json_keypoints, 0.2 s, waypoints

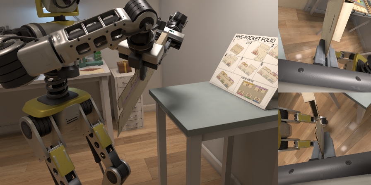R 433 -31 1022, -37 46 -80, 93 24 -29, 2. L 374 182 1050, 5 -85 -53, -86 -30 40, 1. Camera 817 -555 1191, -57 75 -33, 81 59 -6
{"right": {"points": [477.7, -86.8, 1118.7, 423.1, -33.7, 1025.3, 443.1, -28.5, 1019.1]}, "left": {"points": [367.3, 284.0, 1112.8, 364.3, 178.9, 1054.0, 382.8, 185.4, 1045.4]}}

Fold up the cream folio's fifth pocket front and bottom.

{"right": {"points": [500.8, -70.0, 1098.8, 448.0, -15.9, 1005.0, 466.8, -11.2, 999.4]}, "left": {"points": [366.5, 284.8, 1112.1, 367.5, 178.0, 1056.6, 379.0, 187.1, 1042.8]}}
